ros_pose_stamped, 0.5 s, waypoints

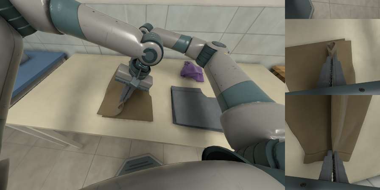R 767 -64 898, 28 36 -89, 25 87 43, 4. L 417 14 947, 11 42 -90, 24 87 43, 4. Base. Head -12 50. Camera 131 -17 1303, 63 -13 -77, -21 -98 0
right_pose: {position: {x: 0.7668, y: -0.0640, z: 0.8976}, orientation: {x: 0.154, y: 0.960, z: 0.204, w: 0.114}}
right_gripper: {position: 0.0042}
left_pose: {position: {x: 0.4171, y: 0.0139, z: 0.9469}, orientation: {x: 0.129, y: 0.966, z: 0.221, w: 0.026}}
left_gripper: {position: 0.0043}
base: {forward: 0.0000, left: 0.0000, turn_left: 0.000}
head: {pan: -0.211, tilt: 0.871}

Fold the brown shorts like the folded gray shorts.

right_pose: {position: {x: 0.7619, y: -0.0838, z: 0.8724}, orientation: {x: 0.118, y: 0.940, z: 0.303, w: 0.099}}
right_gripper: {position: 0.0011}
left_pose: {position: {x: 0.3944, y: -0.0479, z: 0.8887}, orientation: {x: 0.096, y: 0.946, z: 0.309, w: 0.032}}
left_gripper: {position: 0.0000}
base: {forward: -0.0001, left: 0.0002, turn_left: 0.000}
